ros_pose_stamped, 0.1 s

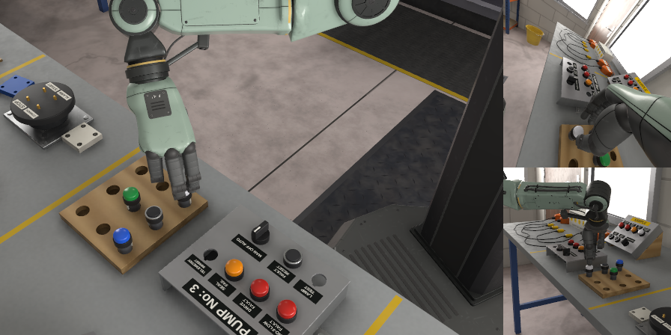R 631 -45 87, 0 0 -100, 13 99 0, 33, tips 19 31 149, 31 82 150, 8 83 150, -14 49 79. Camera 772 553 723, -29 -64 -72, -91 41 0
pose: {position: {x: 0.6308, y: -0.0449, z: 0.0865}, orientation: {x: -0.066, y: -0.998, z: 0.000, w: 0.001}}
gripper: {position: 0.0327}
thumb: {thumb_x: 0.0194, thumb_y: 0.0306, thumb_z: 0.1490}
index: {index_x: 0.0311, index_y: 0.0821, index_z: 0.1503}
middle: {middle_x: 0.0079, middle_y: 0.0826, middle_z: 0.1504}
ring: {ring_x: -0.0135, ring_y: 0.0487, ring_z: 0.0793}

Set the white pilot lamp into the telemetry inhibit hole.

pose: {position: {x: 0.6310, y: -0.0450, z: 0.0714}, orientation: {x: -0.066, y: -0.998, z: 0.001, w: -0.002}}
gripper: {position: 0.0326}
thumb: {thumb_x: 0.0195, thumb_y: 0.0305, thumb_z: 0.1490}
index: {index_x: 0.0311, index_y: 0.0822, index_z: 0.1503}
middle: {middle_x: 0.0079, middle_y: 0.0823, middle_z: 0.1503}
ring: {ring_x: -0.0135, ring_y: 0.0488, ring_z: 0.0792}
